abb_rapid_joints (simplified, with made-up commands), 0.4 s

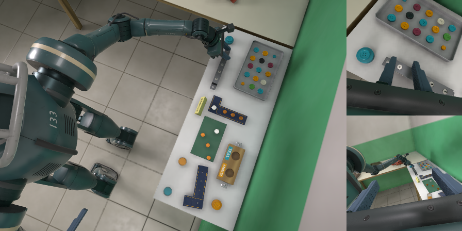R joints 21 24 14 133 -72 85 -22, 337 -130 1173, 13 99 -8, 99 -13 -3, 110. L joints -2 51 18 84 -130 58 1, 472 608 856, 61 17 -77, 29 -96 1, 33. Torso joints 407. Base. Camera 448 52 1847, -8 21 -97, 92 38 0
T_ROB_R: MoveAbsJ [20.6,23.8,14.4,132.8,-71.6,84.8,-22.4], v10, fine, tool0;
T_ROB_R: g_MoveTo 110.0;
T_ROB_L: MoveAbsJ [-2.3,51.1,17.7,83.5,-130.3,57.7,0.6], v10, fine, tool0;
T_ROB_L: g_MoveTo 32.8;
Set_torso [407.3];
Set_base [0.0,0.0,0.0];

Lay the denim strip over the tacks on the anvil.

T_ROB_L: MoveAbsJ [7.9,46.5,6.8,96.8,-148.9,78.8,31.1], v300, fine, tool0;
T_ROB_L: g_MoveTo 56.1;
Set_base [0.1,0.0,0.0];
